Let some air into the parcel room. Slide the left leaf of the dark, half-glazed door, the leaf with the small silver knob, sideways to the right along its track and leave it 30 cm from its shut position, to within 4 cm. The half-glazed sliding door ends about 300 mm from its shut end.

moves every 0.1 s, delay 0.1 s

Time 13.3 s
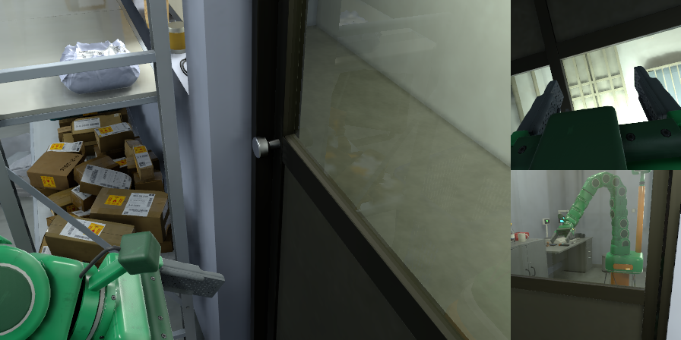C534 R495604334579554529471492595094e410510334

hold
R504501505502501501500
R509502513505503502500
R515503524509505504500
R519504535513507505500e508503500
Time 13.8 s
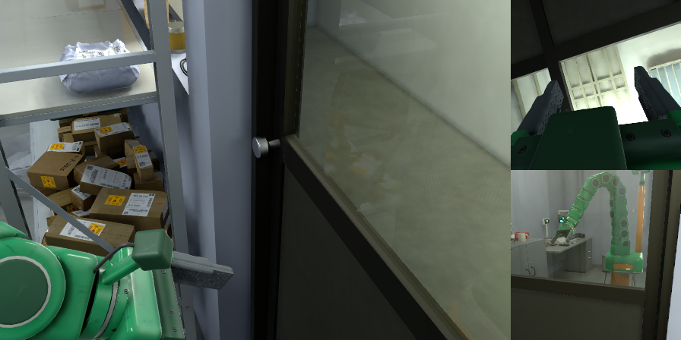C534 R500605342578554530476481595094e412510335

R519505542515509506500e510505502
R516506545515509506467e511506508
R512506546514509506500e512506514
R509506547515508507500e512505518
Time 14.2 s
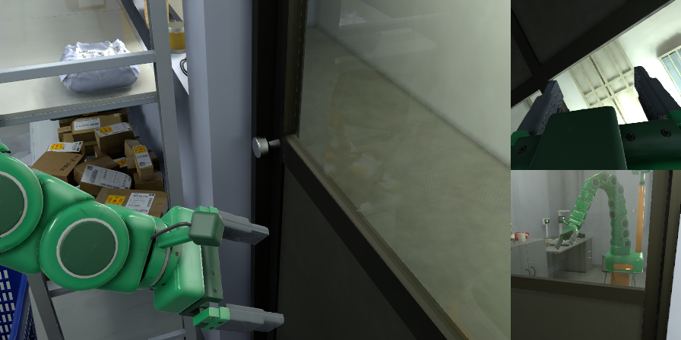C534 R506608359578555531490461592080e417513338

R506507547515508507500e512505522
R503508547515509507500e511505526
R500508547515509507500e510506528
R499508547515508506500e509506528
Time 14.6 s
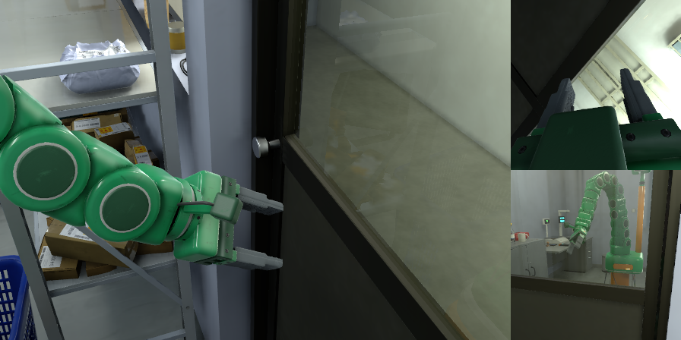C534 R507611379576556534507442581061e422515349

R497508548515508506500
R495509548515508507500
R493509547515508507500
R491510547515508507500e505508527
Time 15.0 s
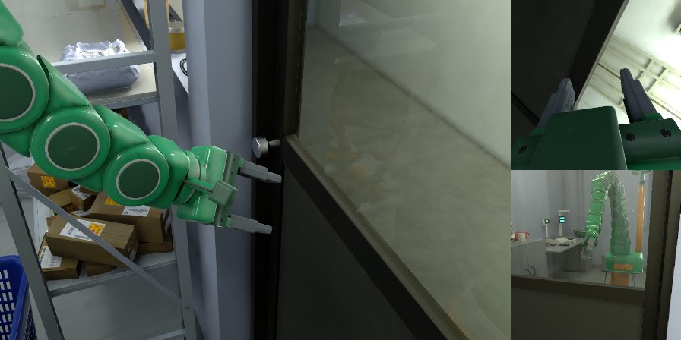C534 R505616403575555536525425562061e425517364

R490510547515508507500e505508526
R489510547515508507500e504509527
R488510546515508507500e504509527
R487510546515508507500e504510526
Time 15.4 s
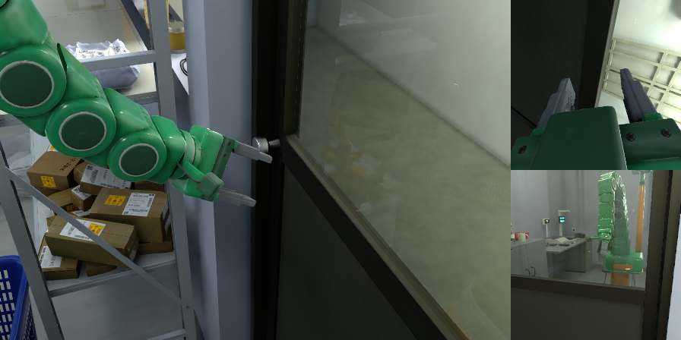C534 R500620423574555539541418540061e427521376

R486510546515508507500e504511525
R486510546515508507500
R486511546515508507500
R487513546515508507500
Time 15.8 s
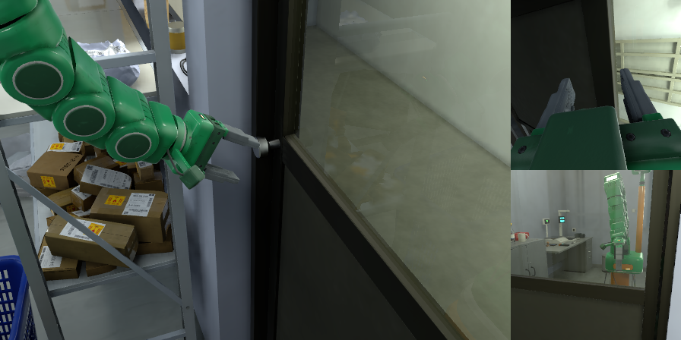C534 R494625443573554541553417515061e428526389

R488513545516508507500e511520519
R490513545516509507500e513523516
R494513540514508506500
R500513534512507505500
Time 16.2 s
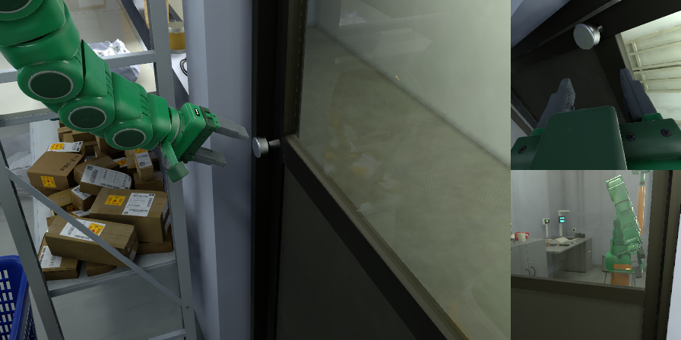C534 R491631459573553542561421493061e433535399

R503511525510505504500
R504509517507503503500
R504505509505502501500
hold
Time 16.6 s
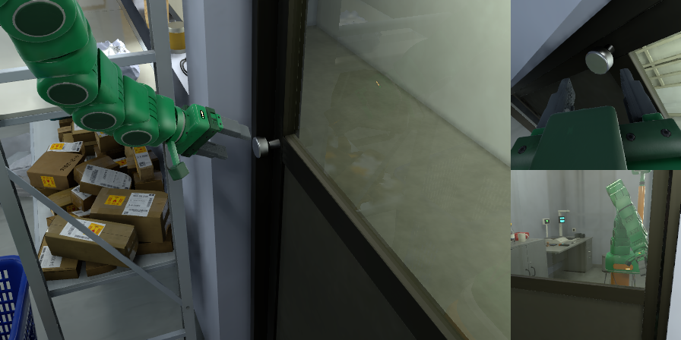C534 R492635467574552543564426480061e437542402

hold
hold
R502500501
R508503504
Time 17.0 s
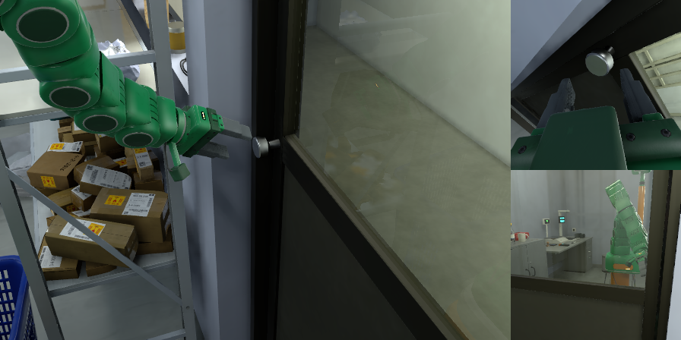C534 R492635468574551544564426480061e437542402

R516506507
R521509510e513511508
R522511511500499501500e513513508
R518510510e511512509
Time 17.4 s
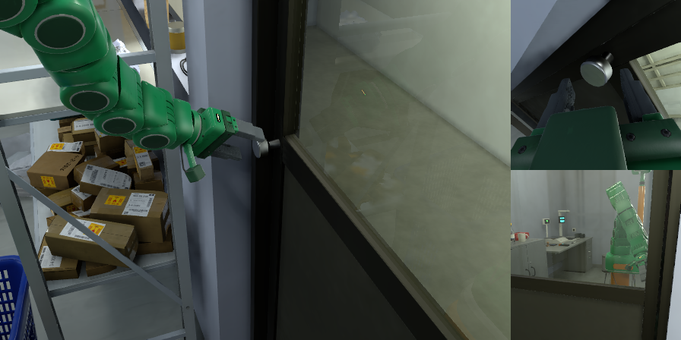C534 R502640472573552544565426480061e442546406

R515508508e508510509
R510507506e506509507
R506506505e504507505
R504503503e502504504
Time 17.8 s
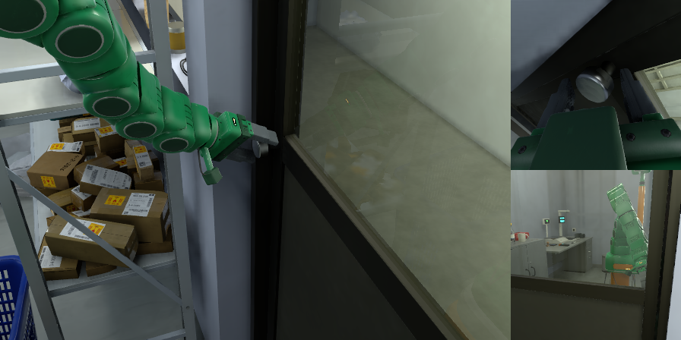C534 R506642474573552544565426480061e445550409

R503501502e501502502
Re500501500
R500499500
hold
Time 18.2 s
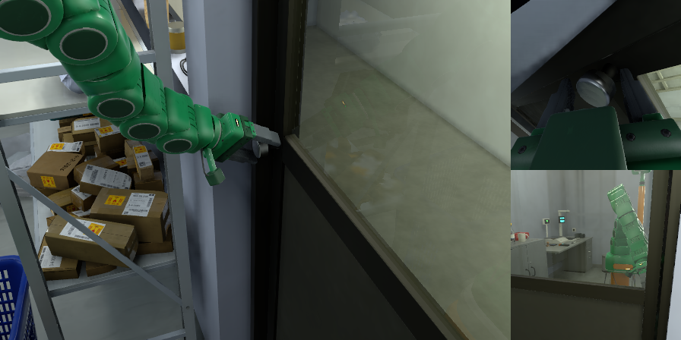C534 R506643475573552544565426480061e445550409

R500499500500500500460
R500499500500500500460
R500499500500500500460
R501499500500501499490
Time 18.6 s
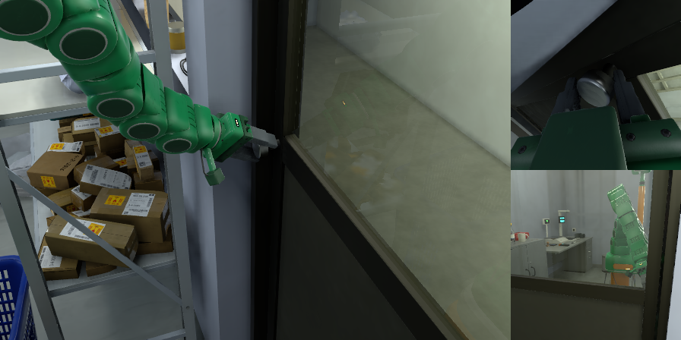C534 R506643475573552544565426481044e445550409

R501499500500501499490
R501499500500500499490
hold
hold
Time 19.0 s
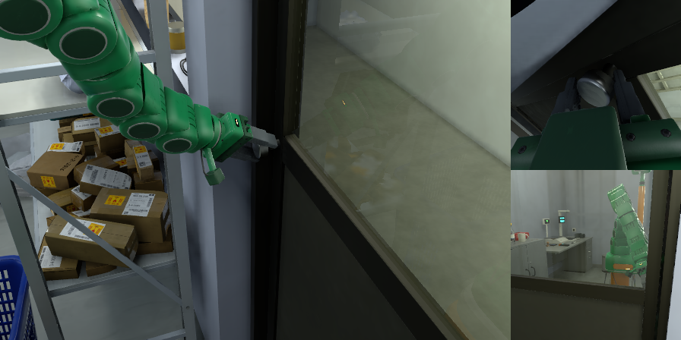C534 R506643475573552544565426481044e445550409

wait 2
R501499498
R502499496
R504499491
R506499486
R508499479
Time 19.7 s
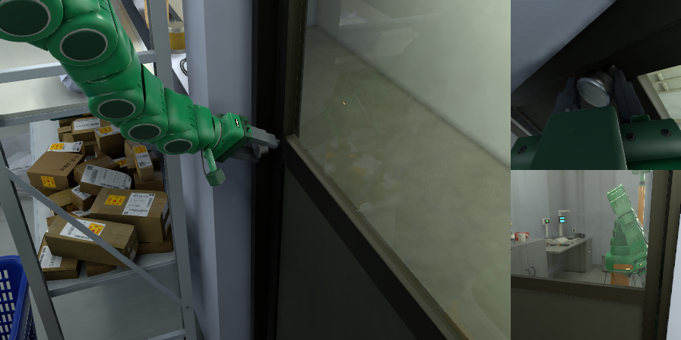C534 R507643473572552545565426481044e446551407

R510499476
R511499471e507501474
R513499468e508502469
R514499464e508502466
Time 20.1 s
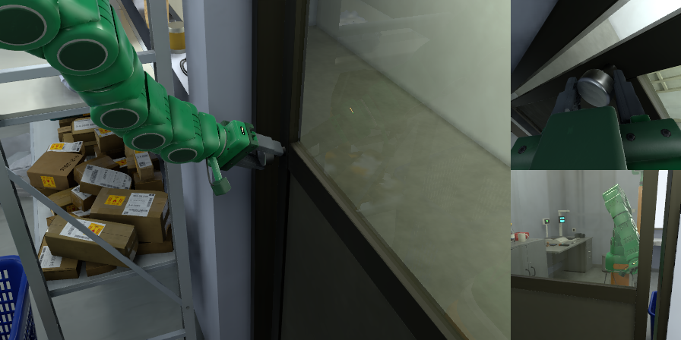C534 R510643465572552546565426482044e449551397

R516499460e508502463
R517499456e508503460
R518499453e507504457
R519499452e506504457
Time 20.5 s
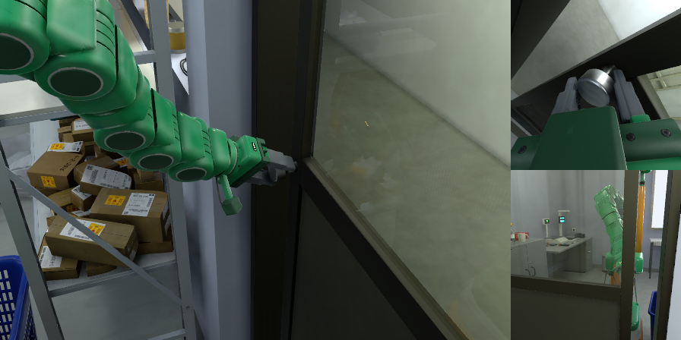C534 R515643451572552546565426482044e453552380

R519499453e505505457
R519500453e503506457
R519500453e502507458
R519500452500504499500e500508458
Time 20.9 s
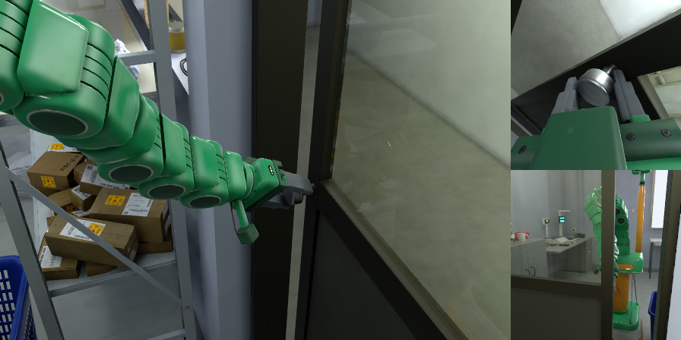C534 R522643433571553546566427483044e455554362

R519500453
R518500455
R517500457
R515500462
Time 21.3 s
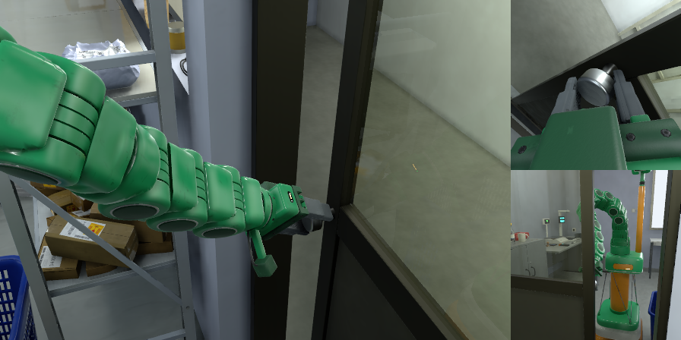C534 R529643416571554546566427483044e454556346

R513500468
R510500478
R507500486
R504500493
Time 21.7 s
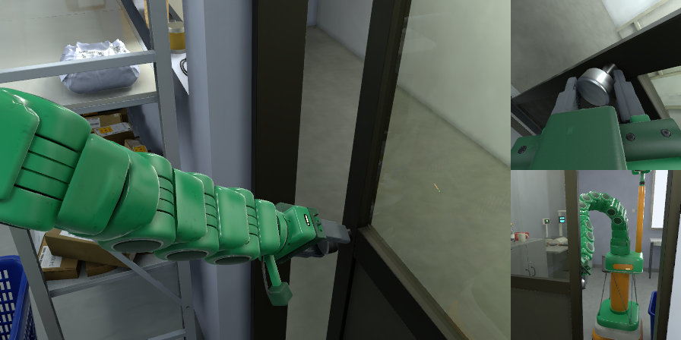C534 R533643405571554545566427483044e453558338

R503500496
hold
hold
R500500500500500500500
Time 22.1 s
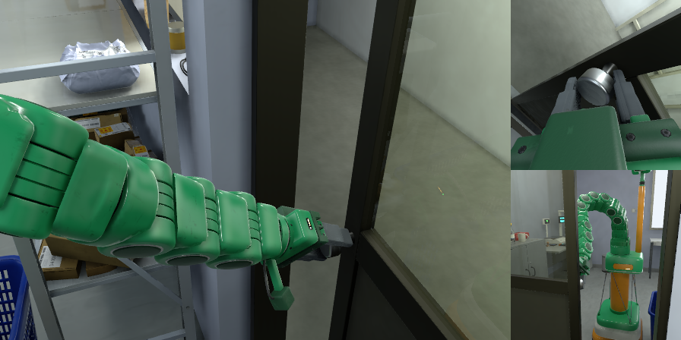C534 R533643404571554545566427482044e453558338

hold
hold
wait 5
R500500500500500500517
hold
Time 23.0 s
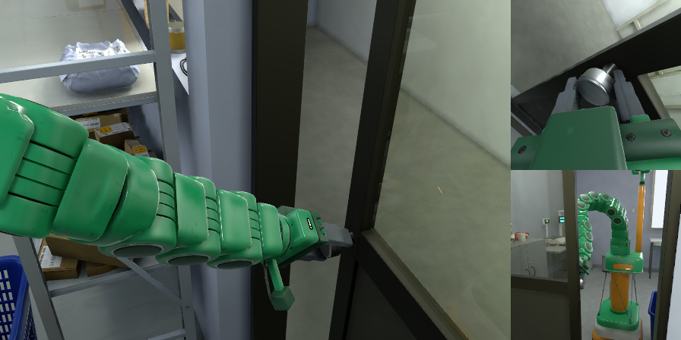C534 R533643404571554545566427483059e453558338

hold
hold
R498498499500501499500
R493493494501502498500
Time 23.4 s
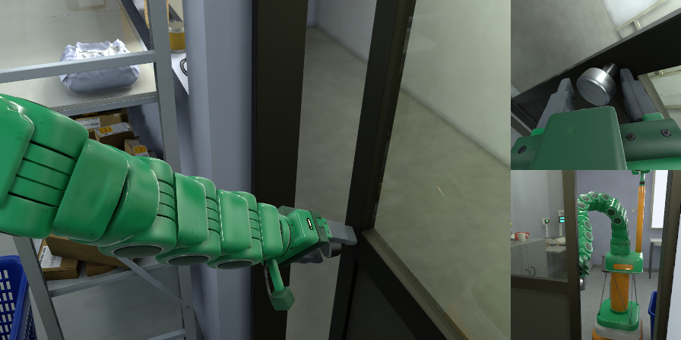C534 R533642404572554545566427482061e453558338

R486488487501502498500
R476481481
R467476478
R464472476
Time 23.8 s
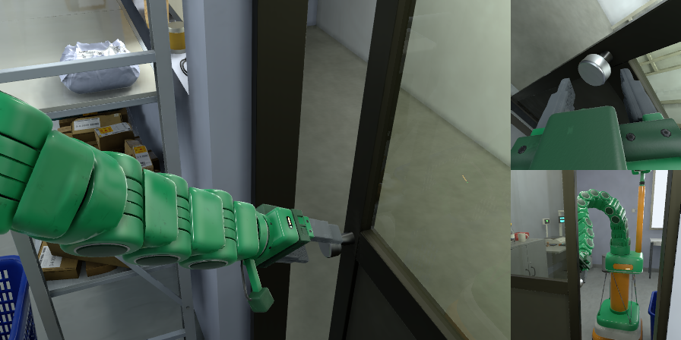C534 R523635397574552543564426480061e444550331

R464472477
R470476480
R477482486e473487481
R488491492
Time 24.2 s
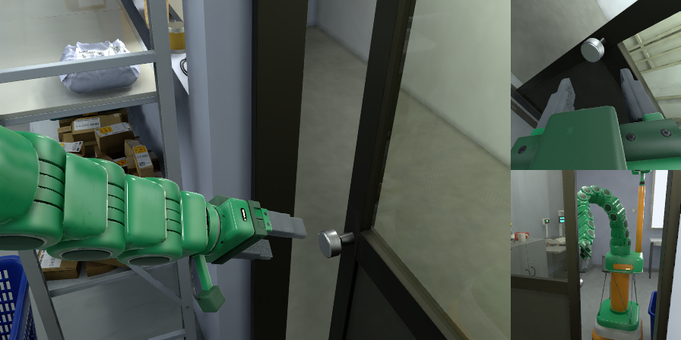C534 R509624388574552544564426480061e430541322

hold
hold
hold
hold
hold
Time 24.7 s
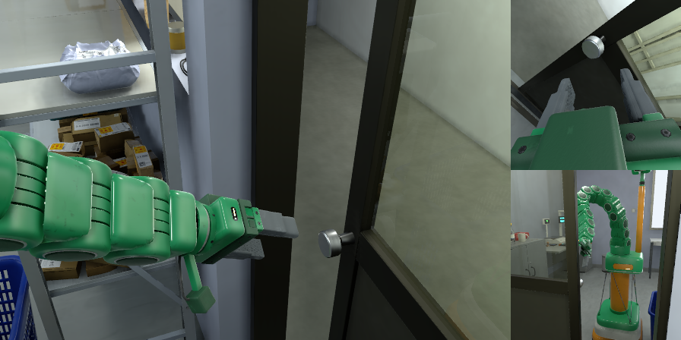C534 R509624388573552544564426480061e429541321

R500499499
hold
R500499500
hold
hold
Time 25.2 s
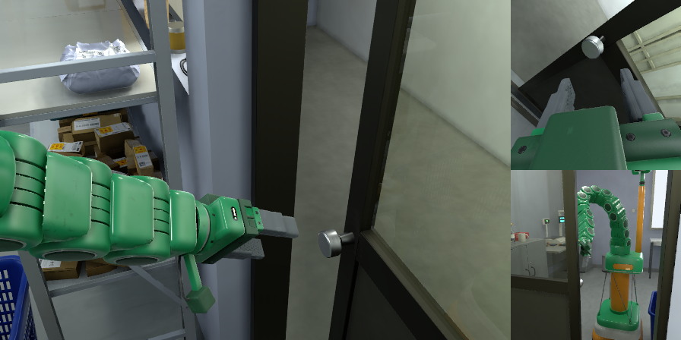C534 R509624388573552544564426480061e429540321

hold
hold
hold
hold
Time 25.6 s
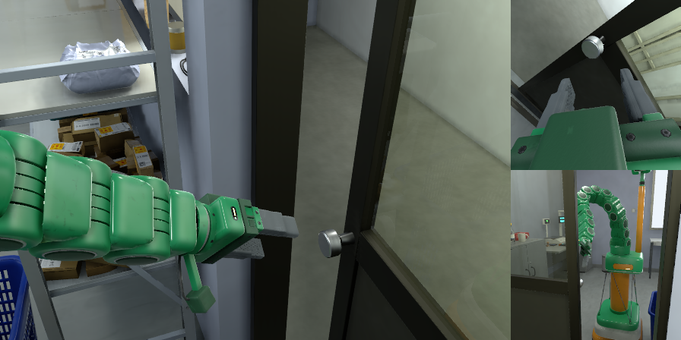C534 R509624388573552544564426480061e429540321

done
